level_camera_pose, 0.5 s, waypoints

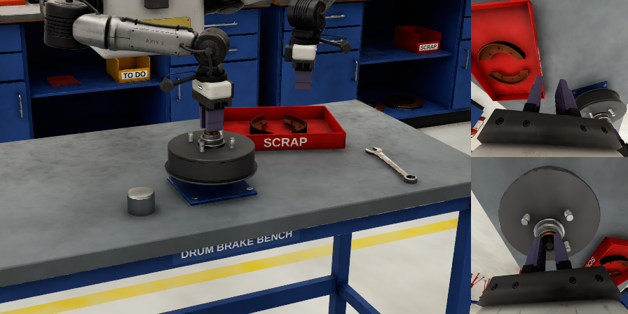R -45 528 1567, 0 100 0, -46 0 89, 18. L 175 493 1784, 0 100 0, -15 0 -99, 25. Base. Camera 682, 1 36 93, 100 -1 0
R489632642500600500454500589018 L544623696500600500485500401025 B500500500

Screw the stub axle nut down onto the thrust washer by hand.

R489632642500600500565500576000 L544623696500600500484500401025
